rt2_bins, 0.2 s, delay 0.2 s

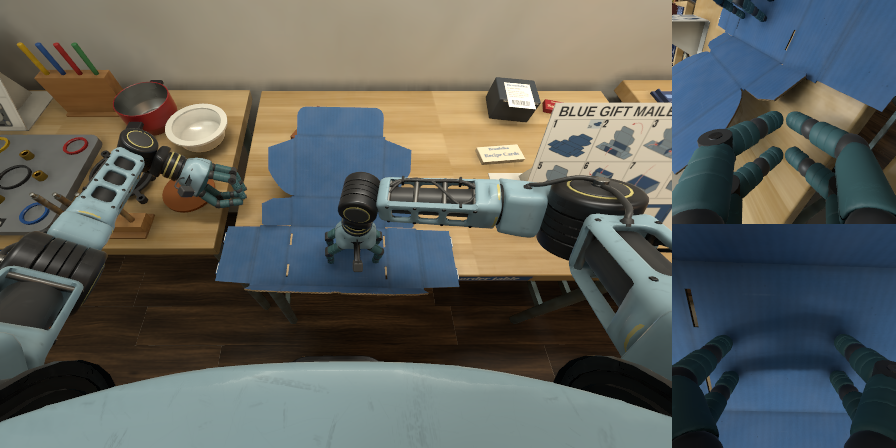R 389 -42 16, 0 0 -100, -1 100 0, 87, tips 19 -52 131, 19 51 131, -19 52 130, -19 -52 131. L 526 232 61, -6 -79 -62, -43 58 -70, 2, tips 18 9 130, 19 -8 130, -19 -8 130, -19 9 130. Base. Head 0 60. Camera 115 1 633, 49 0 -87, -1 -100 0

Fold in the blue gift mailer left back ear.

0 128 128 128 128 128 128 48 128 128 128 128 128 128 128 128 128 128 128 128 135 114 122 137 112 114 241 128 128 128 128 128 128 128 128 128 128 128 128 128 128 128 128 128
